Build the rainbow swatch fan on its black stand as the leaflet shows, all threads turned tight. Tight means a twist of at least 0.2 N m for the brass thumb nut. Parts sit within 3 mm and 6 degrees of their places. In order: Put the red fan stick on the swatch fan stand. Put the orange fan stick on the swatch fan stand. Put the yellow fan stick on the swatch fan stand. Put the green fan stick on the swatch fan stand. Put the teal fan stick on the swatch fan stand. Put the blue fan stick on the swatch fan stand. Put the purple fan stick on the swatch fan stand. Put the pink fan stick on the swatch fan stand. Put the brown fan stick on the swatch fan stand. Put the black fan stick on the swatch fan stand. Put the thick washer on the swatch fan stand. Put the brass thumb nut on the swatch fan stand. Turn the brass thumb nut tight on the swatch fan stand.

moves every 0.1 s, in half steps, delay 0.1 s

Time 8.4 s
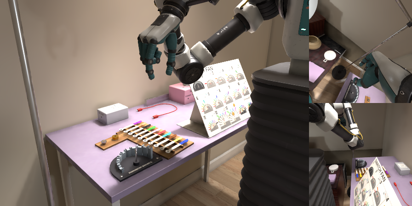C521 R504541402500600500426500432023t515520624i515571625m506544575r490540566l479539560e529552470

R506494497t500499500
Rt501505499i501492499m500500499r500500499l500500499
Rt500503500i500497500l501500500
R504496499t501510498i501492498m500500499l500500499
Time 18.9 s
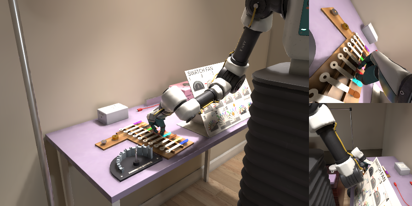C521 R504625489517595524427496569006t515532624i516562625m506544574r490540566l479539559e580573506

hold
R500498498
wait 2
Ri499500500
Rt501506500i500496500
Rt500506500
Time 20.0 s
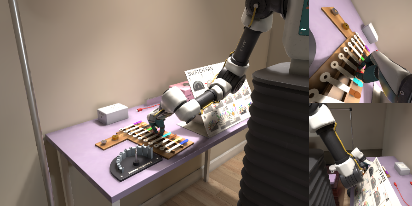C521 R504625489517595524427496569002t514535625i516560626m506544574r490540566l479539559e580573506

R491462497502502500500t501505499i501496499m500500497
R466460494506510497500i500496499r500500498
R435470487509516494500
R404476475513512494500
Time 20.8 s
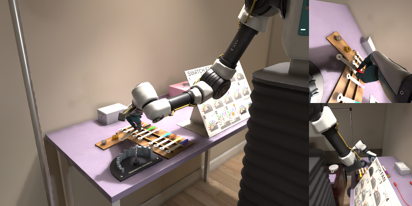C521 R476615479519592534422494562001t515536625i516559626m506544571r490540563l478539557e558573486

R428480428494424501500
R439482430492422501500
R443484433492422501500
R447486434492422499500
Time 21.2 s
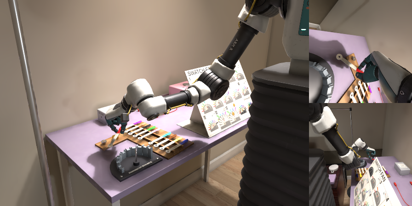C521 R462612465502593536401496516001t515536625i516559626m506544571r490540563l478539557e556572484

R452486436491424497500
R458486438491424497500
R465486441493422497500
R474488448493422497500
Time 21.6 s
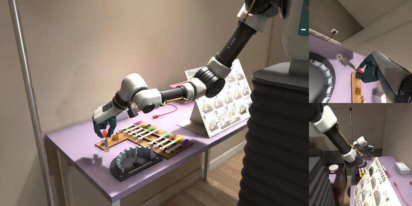C521 R453611453488595529406499466001t515536625i516559626m506544571r490540563l478539557e551569486

R481490451496424499500
R488492455496424499500
R492492457496422499500
R499492460496422499500
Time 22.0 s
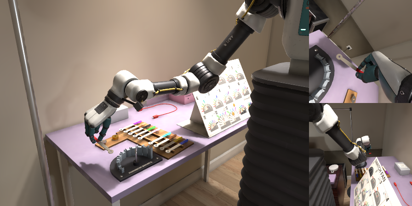C521 R449609444478596518435499424001t515536625i516559626m506544571r490540563l478539557e546565489

R505494462498422498500
R512494465498422498500
R515496471498424500500
R521498472496424501500
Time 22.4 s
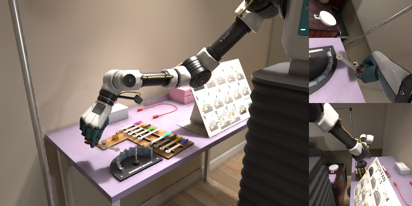C521 R449609437473596504481499402001t515536625i516559626m506544571r490540563l478539557e539560489

R526498475496422501500
R532498476496422501500
R535498477496422501500
R535500479498426498500
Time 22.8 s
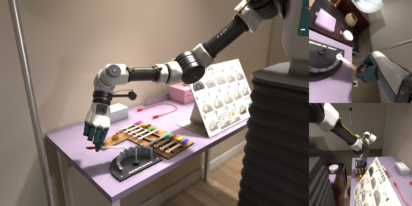C521 R454609432474596488532497405001t515536625i516559626m506544571r490540563l478539557e532554482

R531500482498434498500
R526498485498448498500
R521498490498464500500
R513496496500482500500
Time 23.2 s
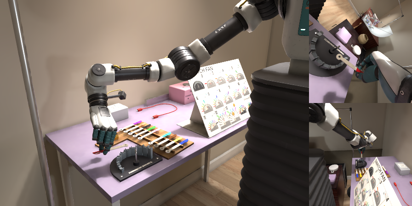C521 R459610428480595478564495423001t515536625i516559626m506544571r490540563l478539557e526548472

hold
hold
hold
hold
hold
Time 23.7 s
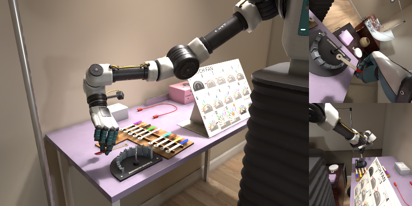C521 R459610428481596477566496425001t515536625i516559626m506544571r490540563l478539557e526548471

R504496501
R507496503
hold
hold
hold
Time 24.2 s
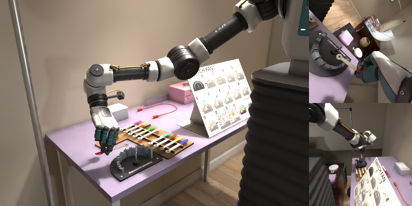C521 R460610429481596478566496425001t515536625i516559626m506544571r490540563l478539557e526548471

Rt500504499m500500499r500501499l501500500
Rt500503499i500497499
hold
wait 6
R521494492500502500500
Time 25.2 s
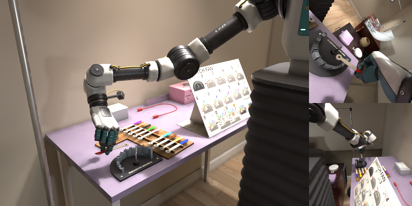C521 R460610429481596478566496425001t515535625i516559625m506544570r490541562l479539557e526548471

R538492485502506500500
R547494481502506498500
R540496483
R526500485
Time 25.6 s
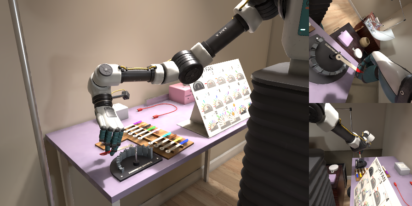C521 R466609426481596479564496423001t515535625i516559625m506544570r490541562l479539557e532555477

R511504492
R505504495
R503502495
R504500497
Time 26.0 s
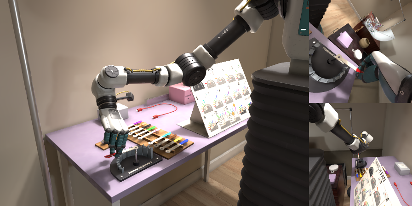C521 R468611424482596479564495423001t515535625i516559625m506544570r490541562l479539557e533556477

R504500497
R504500499
R504502497
R502500498
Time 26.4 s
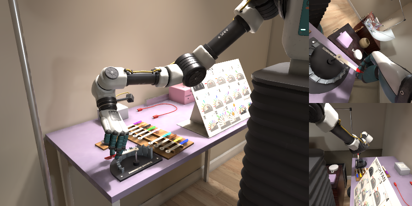C521 R468612424482596479564495423001t515535625i516559625m506544570r490541562l479539557e533556476

R502500498
R502498500
R504500501
R505502503
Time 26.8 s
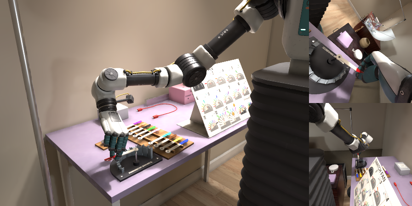C521 R468612424482596479564495423001t515535625i516559625m506544570r490541562l479539557e533556476

R503502504
R502504502
R502504498
R504504497
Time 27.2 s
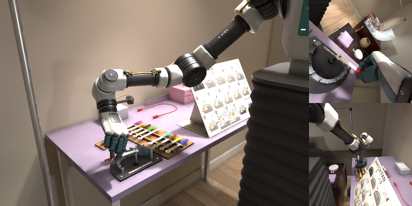C521 R468614424482596479564495423001t515535625i516559625m506544570r490541562l479539557e533556475

hold
hold
hold
R504504499
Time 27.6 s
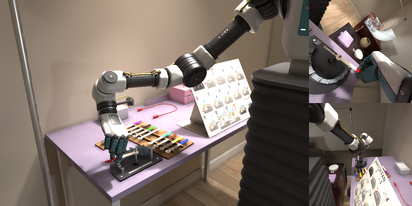C521 R468615424482596479564495423001t515535625i516559625m506544570r490541562l479539557e533556475

R504514499
R504520499
R502522500500502502500
R502524502
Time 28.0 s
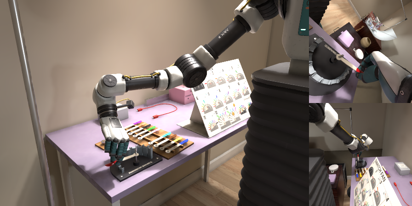C521 R468619424481596479564495423001t515535625i516559625m506544570r490541562l479539557e533556473

R502526502
R502526500
R502522498
R504512499
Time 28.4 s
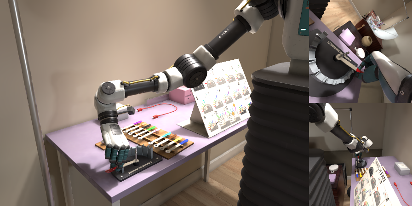C521 R468625424481596479563495423001t515535625i516559625m506544570r490541562l479539557e532555470

hold
hold
hold
hold
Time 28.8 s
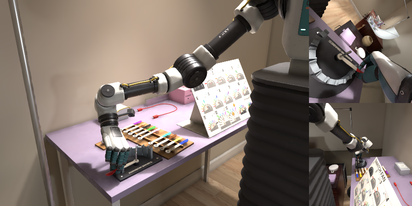C521 R468625424481596479563496423001t515535625i516559625m506544570r490541562l479539557e532555470

Rt500503499i500498499
Rt500501500i500499500
Rt500499500i500501500
Rt500497500i500503500
hold
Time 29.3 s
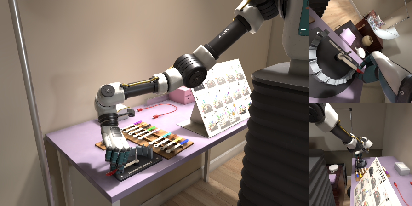C521 R468625424481596479563496423002t515534625i516560626m506544570r490541562l479539557e532555470

hold
R502492500t500498500i499500500m500500502r500500501l500500501
R504480499i500499500r500500502
R504466499t501500500m500500502l500500502
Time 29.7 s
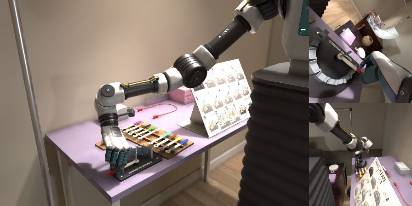C521 R468625424481596479563496423006t514532625i515562625m507544571r490541563l479539558e532556470

R502456502500504500500m500500502r500500502
R501452504500510500500
R501458504500512500500r500499501
R502470502500510500500r500499501
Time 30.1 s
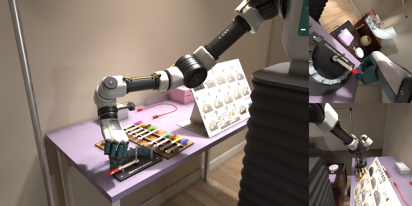C521 R467617424480596480560496420005t515532625i516561625m507544573r490541565l479539559e534557476

R504482499
hold
hold
hold
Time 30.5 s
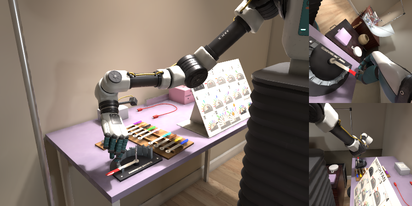C521 R467614424479596481557496418005t515532625i516561625m507544574r490540566l479539559e535558478

Rm500500501 B500505503
B501517510
B502531518
B502538522
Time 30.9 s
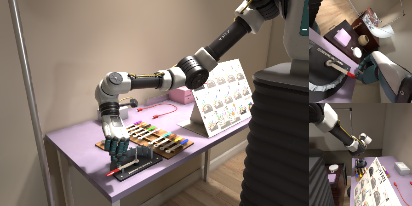C521 R471615416480596479560495420005t515532625i516561625m507544574r490540566l479539559e538558470

R509494491 B502534520
B502521512
hold
hold
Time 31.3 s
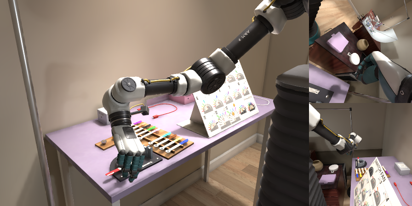C521 R481614399480596480563497422005t515532625i516561625m507544575r490540566l479539559e543557459

hold
hold
hold
hold
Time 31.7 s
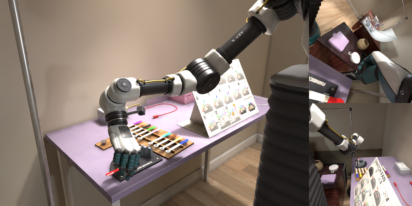C521 R479615402481596479563495422005t515532625i516561625m507544575r490540566l479539559e543558460

hold
hold
hold
hold
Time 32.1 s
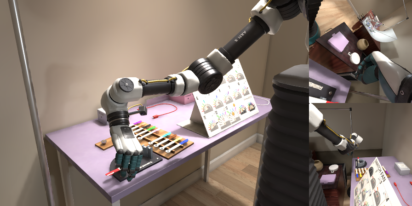C521 R479615401481596479563496422005t515532625i516561625m507544575r490540566l479539559e543558459

R502496502500502500500
R503496512502512500500
R501498528502526502500
R498498551504542502500
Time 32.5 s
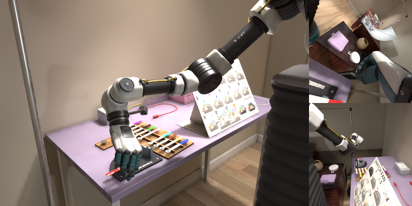C521 R479615403480596481559496419005t515532625i516561625m507544575r490540566l479539559e543558461

R495498567504556502500
R496498585506572499500
R497498595506582499500
R499496595502584500500
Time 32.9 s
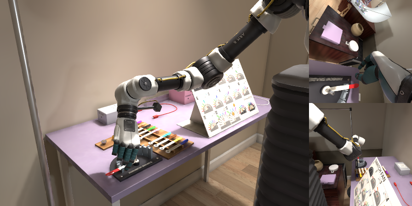C521 R477615421474597497514501401005t515532625i516561625m507544575r490540566l479539559e551559486

R500494591500580500500
R504494586500578500500
R503494582500574500500
R505496582500574502500
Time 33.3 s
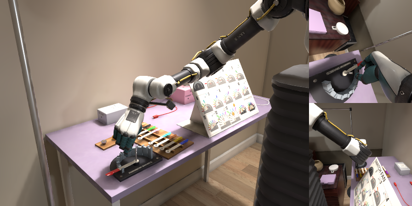C521 R477614439476597511462501408005t515532625i516561625m507544575r490540566l479539559e558552505

R505496582500572502500
R505494580500570502500
R505494582500572502500
R506494590500578502500
